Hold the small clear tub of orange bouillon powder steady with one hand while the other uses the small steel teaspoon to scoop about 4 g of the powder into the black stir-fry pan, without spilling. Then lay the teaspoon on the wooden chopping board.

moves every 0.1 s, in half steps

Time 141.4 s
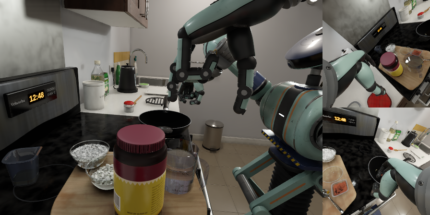C517 R527546409487597478436509576008t517531606i518564608m506543574r490540566e569496480 L515516311500600500592500461052t515500624i514408625m506456574r490460566e591525278

hold
hold
hold
hold
hold
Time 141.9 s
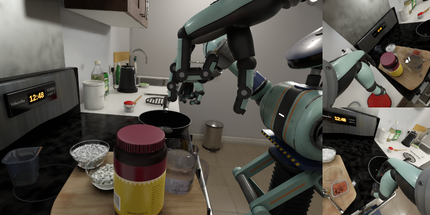C517 R527546409487597478436509576008t517531606i518564608m506543574r490540566e569496480 L515516311500600500592500461052t515500624i514408625m506456574r490460566e591525278

done
